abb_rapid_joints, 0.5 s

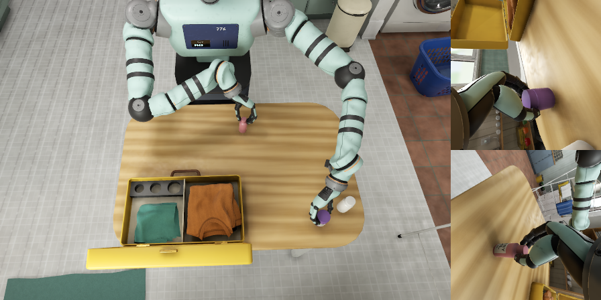R joints 77 18 -72 124 63 -103 64, 343 115 74, 36 -9 -93, 26 97 0, 19, tips 13 24 104, 17 55 105, 4 58 105. L joints 71 63 -64 64 108 -38 -53, 704 355 50, 46 27 -85, -50 87 0, 40, tips 13 -15 104, 18 -66 105, 3 -67 105. Torso joints 192. Base. Camera 937 28 981, -46 2 -89, 2 100 1
T_ROB_R: MoveAbsJ [76.7,17.6,-71.9,123.8,62.8,-102.7,63.7], vmax, fine, tool0;
T_ROB_R: g_MoveTo 19.5;
T_ROB_R: Set_thumb [13.0,24.5,103.9];
T_ROB_R: Set_index [17.5,55.1,105.0];
T_ROB_R: Set_middle [3.6,57.9,104.8];
T_ROB_L: MoveAbsJ [70.6,62.9,-64.4,64.4,108.0,-37.8,-52.6], vmax, fine, tool0;
T_ROB_L: g_MoveTo 39.5;
T_ROB_L: Set_thumb [12.8,-14.6,104.2];
T_ROB_L: Set_index [17.7,-66.1,104.9];
T_ROB_L: Set_middle [3.2,-67.4,104.9];
Set_torso [191.6];
Set_base [0.0,0.0,0.0];

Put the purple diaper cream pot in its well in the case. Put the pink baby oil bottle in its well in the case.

T_ROB_R: g_MoveTo 19.3;
T_ROB_R: Set_thumb [13.0,21.9,104.1];
T_ROB_R: Set_index [17.5,55.8,105.0];
T_ROB_R: Set_middle [3.6,50.3,104.8];
T_ROB_L: g_MoveTo 22.0;
T_ROB_L: Set_thumb [13.8,-27.4,102.2];
T_ROB_L: Set_index [17.9,-55.9,103.9];
T_ROB_L: Set_middle [3.2,-62.9,104.4];
Set_base [0.1,0.3,0.0];
